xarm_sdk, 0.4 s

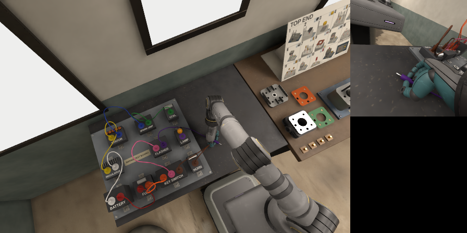R 421 82 -3, -31 -22 -93, -58 81 0, 2, tips 15 27 90, 15 48 91, 5 37 60. Base. Camera 287 291 901, 35 -9 -93, -41 -91 -6
arm.set_servo_cartesian([420.8, 81.5, -3.0, 179.9, -22.1, -144.2])
arm.set_gripper_position(25)
arm.move_thumb(15.0, 27.3, 89.6)
arm.move_index(15.5, 48.0, 90.6)
arm.move_middle(5.1, 36.7, 60.4)
base.move(0.0, 0.0, 0.0)

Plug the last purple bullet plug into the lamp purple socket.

arm.set_servo_cartesian([419.9, 81.4, 14.9, 179.9, -22.1, -144.2])
arm.set_gripper_position(0)
arm.move_thumb(15.3, 31.8, 87.9)
arm.move_index(15.6, 45.6, 90.2)
arm.move_middle(5.1, 36.7, 56.1)
base.move(0.1, 0.0, 0.0)
